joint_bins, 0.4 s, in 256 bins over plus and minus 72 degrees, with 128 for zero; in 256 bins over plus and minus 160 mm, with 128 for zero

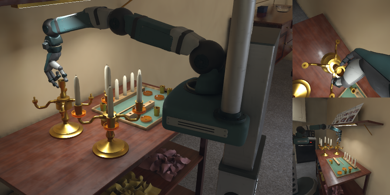R joints 4 70 36 74 -5, 707 -38 1006, -60 0 -80, 80 0 -60, 30, tips 16 16 124, 15 78 125, 6 44 74. Torso joints 735. Base. Camera -178 981 1503, 38 -83 -40, -90 -43 2

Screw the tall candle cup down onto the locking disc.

123 125 135 125 50 78 128 128 128 128 128 128 128 128 128 128 128 128 128
